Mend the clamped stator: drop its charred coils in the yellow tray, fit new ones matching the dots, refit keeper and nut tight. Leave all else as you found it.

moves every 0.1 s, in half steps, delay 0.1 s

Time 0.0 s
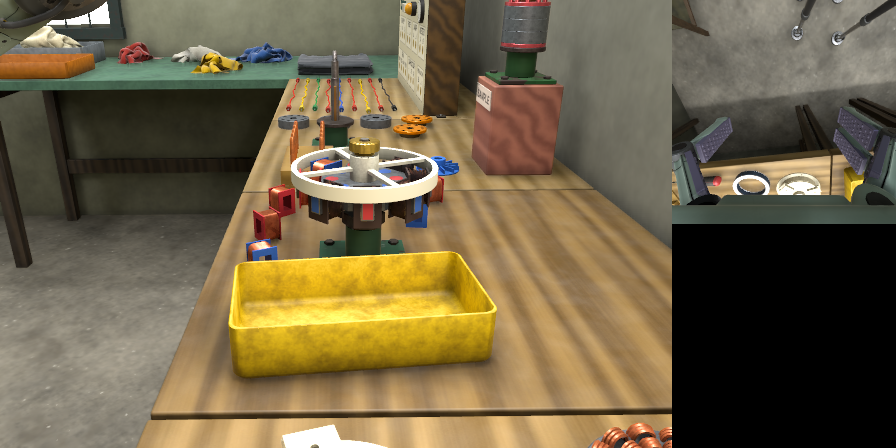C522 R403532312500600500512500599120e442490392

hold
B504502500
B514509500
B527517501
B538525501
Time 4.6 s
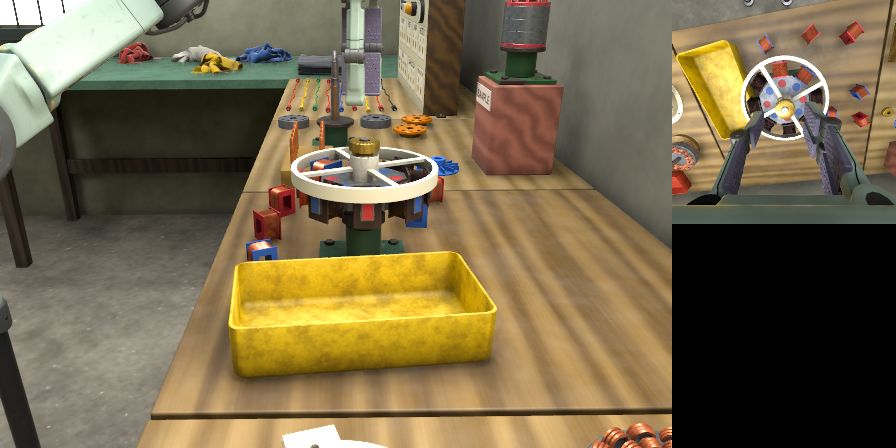C522 R509524417500600500514500599050e445499469

hold
R502512501500508500500
R504526499500516500500
R508540500500524500500
R510548501500528500500
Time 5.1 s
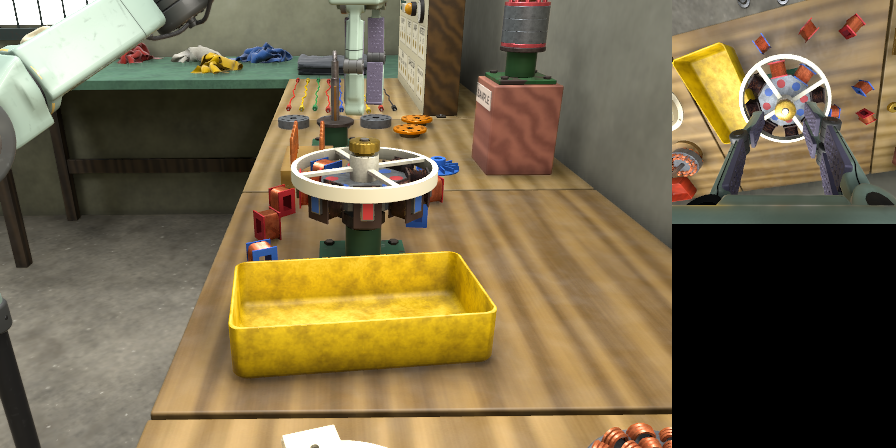C522 R510528417500600500521500598050e445500470

R508546500500520500500
R504540501500510500500e494508507
R500530500e487488503
R500520500e487486503
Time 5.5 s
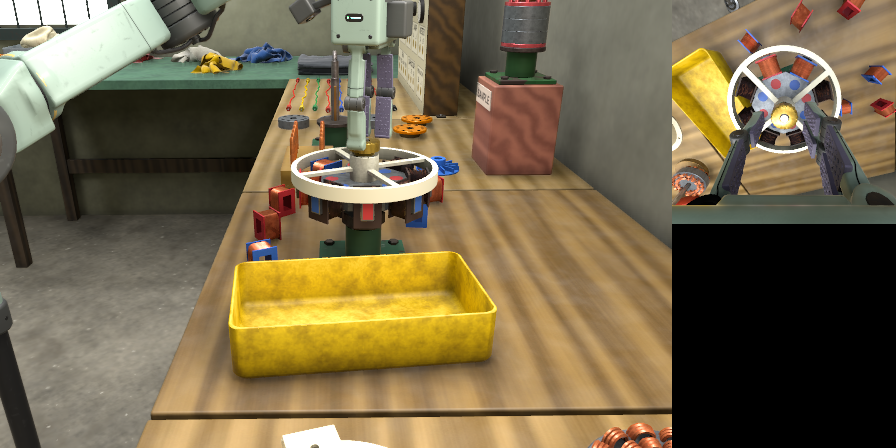C522 R511537417500600500534500594050e446506471

R500512500e491492502
hold
hold
R500498500500500500475
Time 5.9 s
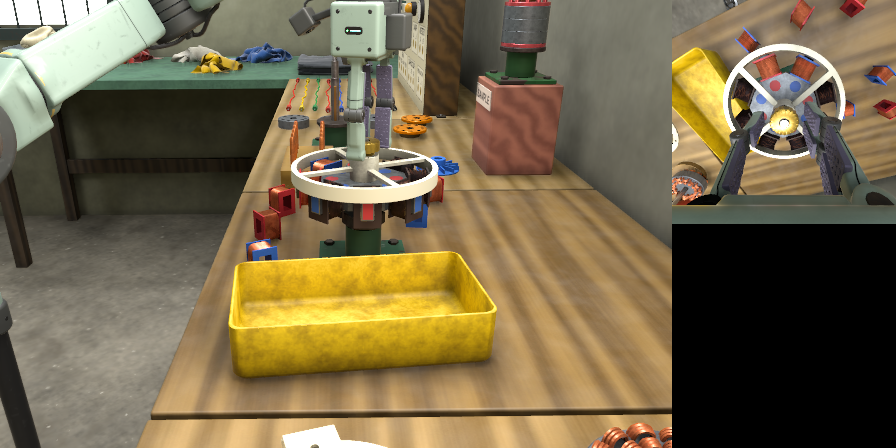C522 R511539417500600500534500594050e444504472

hold
hold
hold
hold
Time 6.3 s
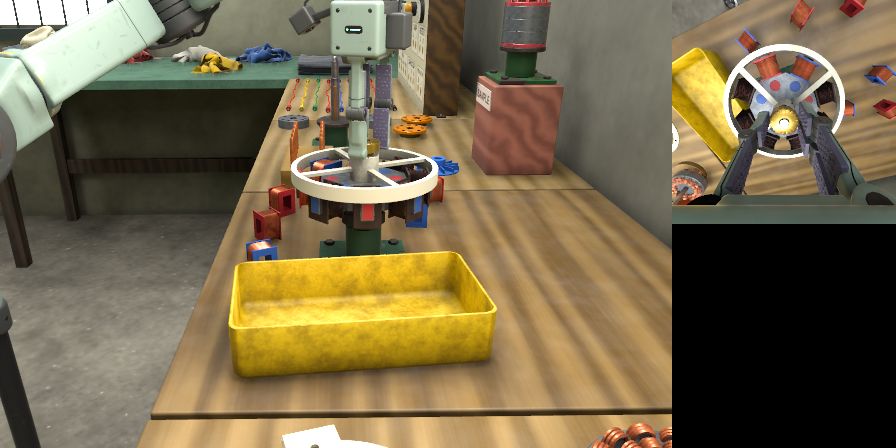C522 R511539417500600500534500594035e444504472

hold
hold
hold
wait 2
R500500500500454500500
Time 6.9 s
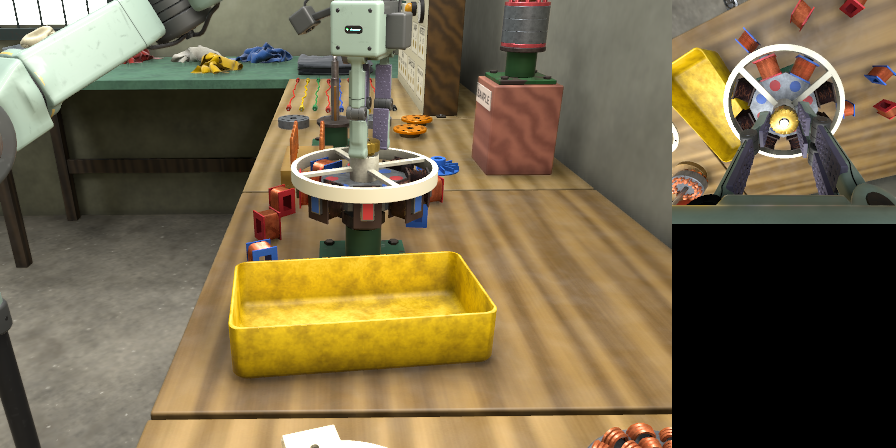C522 R511539417500600500534500594034e444504472

R500500500500410500500
R500500500500392500500
R500500500500390500500
R500500500500386500500e489476493
